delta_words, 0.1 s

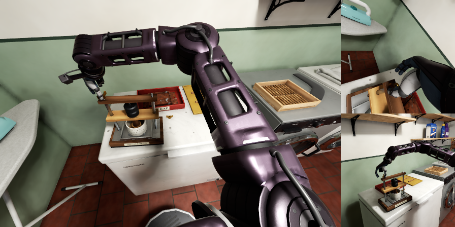R -280 301 388, 0 100 0, -70 0 71, 43, tips 13 11 105, 20 67 105, 6 67 105, -8 34 55, -18 33 50. Base. Head -30 46. Camera 571, 0 73 69, 100 0 0

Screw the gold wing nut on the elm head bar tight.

R left 13 down 1 away 2 tipaway 0 open 1t500500500i500500500m500500500r500500500l500500500 B500500500
